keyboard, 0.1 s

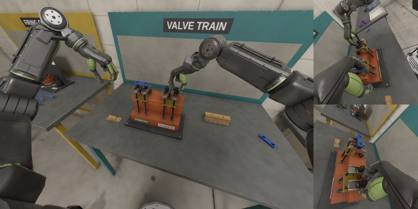R 98 272 440, 0 100 -1, -68 1 74, 25, tips 15 27 125, 23 67 125, 6 67 125, -10 40 66, -22 39 60. L -218 211 415, -1 100 0, -100 -1 -5, 28, tips 15 -25 124, 24 -68 125, 6 -69 125, -10 -40 66, -21 -39 59. Base. Camera 534, 0 64 77, 100 0 0

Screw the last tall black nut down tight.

R> d1 s1 x1
